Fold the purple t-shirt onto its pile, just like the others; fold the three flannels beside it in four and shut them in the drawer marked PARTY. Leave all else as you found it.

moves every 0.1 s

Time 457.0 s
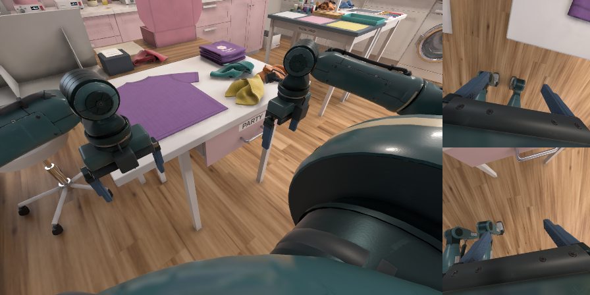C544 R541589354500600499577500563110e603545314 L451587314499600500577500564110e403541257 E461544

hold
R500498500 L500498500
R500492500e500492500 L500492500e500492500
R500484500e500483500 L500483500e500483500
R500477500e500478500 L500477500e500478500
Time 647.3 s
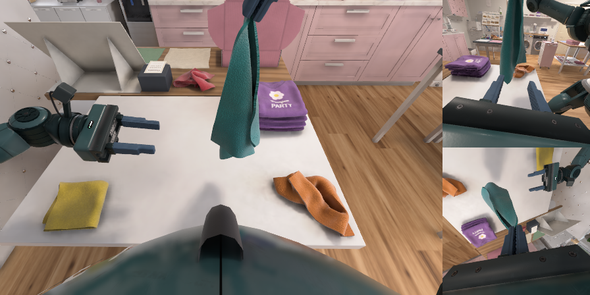C549 R508515322463586535407464489003e591510302 L466569321598517504501517402050e370555256 E500549

hold
hold
hold
hold
hold
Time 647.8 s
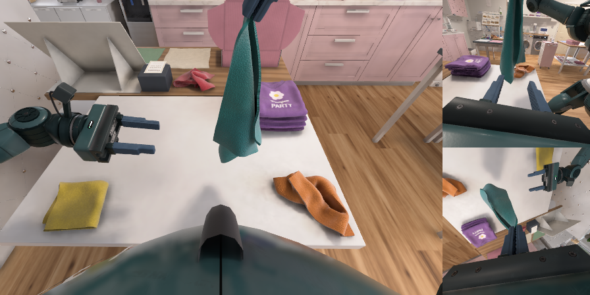C549 R508515322463586535407464489003e591510302 L466569321598517504501517402050e370555256 E500549

hold
hold
hold
hold
hold
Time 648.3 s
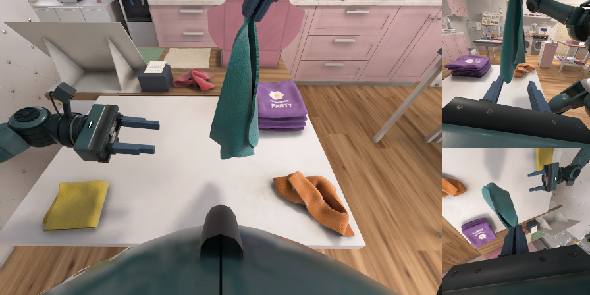C549 R508515322463586535407464489003e591510302 L466569321598517504501517402050e370555256 E500549

hold
hold
hold
hold
hold
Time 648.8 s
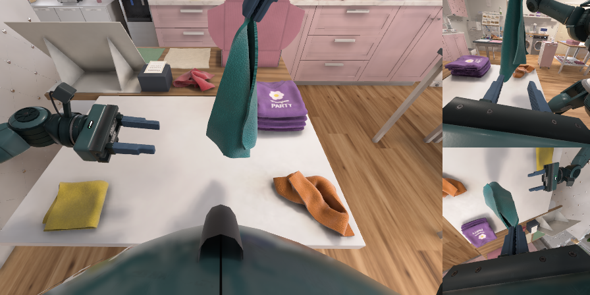C549 R508515322463586535407464489003e591510302 L466569321598517504501517402050e370555256 E500549

hold
hold
hold
hold
hold
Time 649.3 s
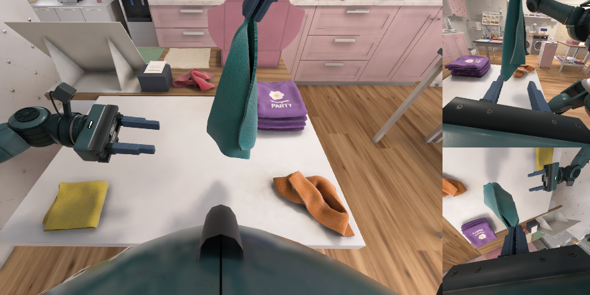C549 R508515322463586535407464489003e591510302 L466569321598517504501517402050e370555256 E500549

hold
hold
hold
hold
hold
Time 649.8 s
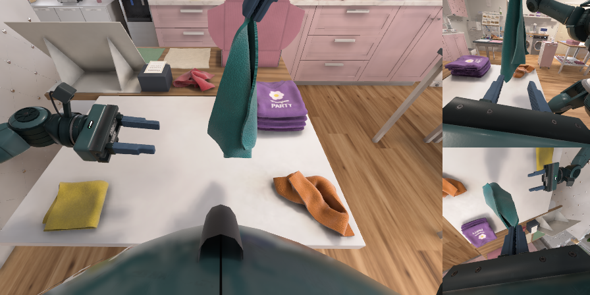C549 R508515322463586535407464489003e591510302 L466569321598517504501517402050e370555256 E500549

hold
hold
hold
hold
hold
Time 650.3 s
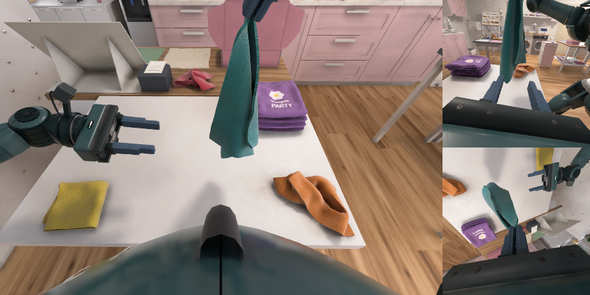C549 R508515322463586535407464489003e591510302 L466569321598517504501517402050e370555256 E500549

hold
hold
hold
hold
hold
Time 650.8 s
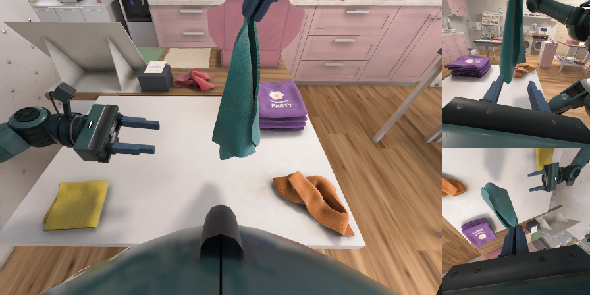C549 R508515322463586535407464489003e591510302 L466569321598517504501517402050e370555256 E500549

hold
hold
hold
hold
hold
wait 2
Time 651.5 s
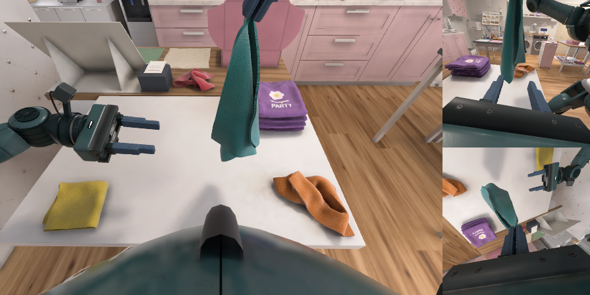C549 R508515322463586535407464489003e591510302 L466569321598517504501517402050e370555256 E500549

hold
hold
hold
hold
hold
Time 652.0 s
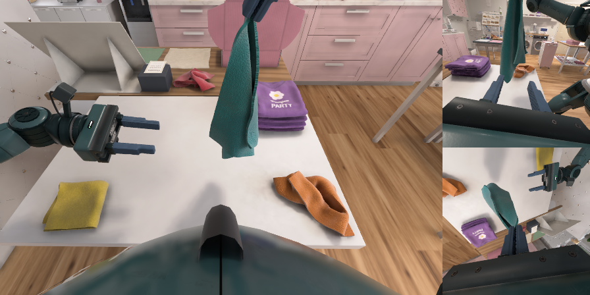C549 R508515322463586535407464489003e591510302 L466569321598517504501517402050e370555256 E500549

hold
hold
hold
hold
hold
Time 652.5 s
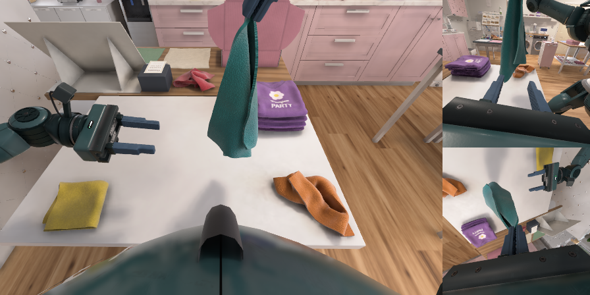C549 R508515322463586535407464489003e591510302 L466569321598517504501517402050e370555256 E500549

hold
hold
hold
hold
hold
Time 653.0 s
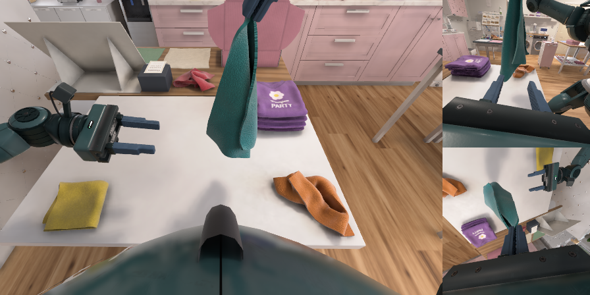C549 R508515322463586535407464489003e591510302 L466569321598517504501517402050e370555256 E500549

hold
L510501503498503497500
L521501507496505493496e516528519
L529501509494506491500e524539523
L533501508493507489493e530542523
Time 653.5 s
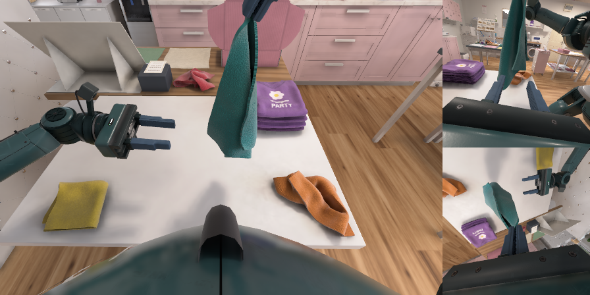C549 R508515322463586535407464489003e591510302 L475569324600507496495511401043e376565263 E500549

L537500506492508488500e535540523
L538499503492507489500e537537520
R500500500 L538499499494505491500
L535498496496504494497
L530497495497503496500
